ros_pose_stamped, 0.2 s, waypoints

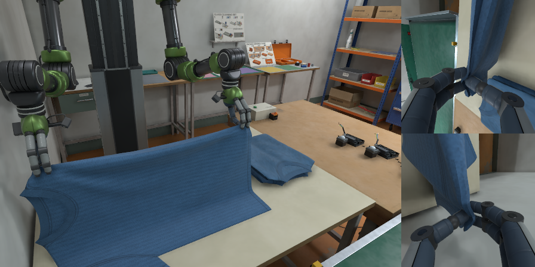R 608 -286 258, 66 3 -75, 75 7 66, 0, tips 0 -6 141, 12 8 144, -12 8 144. L 571 325 259, 66 5 -75, -74 -4 -67, 0, tips 0 4 141, 12 -9 145, -12 -9 145. Base. Camera 1237 -155 623, -81 39 -44, 42 91 2
right_pose: {position: {x: 0.6082, y: -0.2860, z: 0.2577}, orientation: {x: 0.634, y: 0.688, z: 0.252, w: 0.247}}
right_gripper: {position: 0.0000}
right_thumb: {thumb_x: 0.0000, thumb_y: -0.0058, thumb_z: 0.1411}
right_index: {index_x: 0.0115, index_y: 0.0075, index_z: 0.1439}
right_middle: {middle_x: -0.0115, middle_y: 0.0076, middle_z: 0.1443}
left_pose: {position: {x: 0.5711, y: 0.3252, z: 0.2594}, orientation: {x: -0.681, y: 0.640, z: -0.242, w: 0.261}}
left_gripper: {position: 0.0000}
left_thumb: {thumb_x: 0.0000, thumb_y: 0.0045, thumb_z: 0.1412}
left_index: {index_x: 0.0115, index_y: -0.0089, index_z: 0.1453}
left_middle: {middle_x: -0.0115, middle_y: -0.0088, middle_z: 0.1453}
base: {forward: 0.0000, left: 0.0000, turn_left: 0.000}

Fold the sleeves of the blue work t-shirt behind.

right_pose: {position: {x: 0.6243, y: -0.2846, z: 0.2777}, orientation: {x: 0.629, y: 0.682, z: 0.269, w: 0.260}}
right_thumb: {thumb_x: 0.0000, thumb_y: 0.0144, thumb_z: 0.1287}
right_index: {index_x: 0.0115, index_y: -0.0102, index_z: 0.1351}
right_middle: {middle_x: -0.0115, middle_y: -0.0095, middle_z: 0.1356}
left_pose: {position: {x: 0.5854, y: 0.3274, z: 0.2794}, orientation: {x: -0.676, y: 0.635, z: -0.255, w: 0.275}}
left_thumb: {thumb_x: 0.0000, thumb_y: -0.0161, thumb_z: 0.1292}
left_index: {index_x: 0.0115, index_y: 0.0108, index_z: 0.1357}
left_middle: {middle_x: -0.0115, middle_y: 0.0112, middle_z: 0.1350}
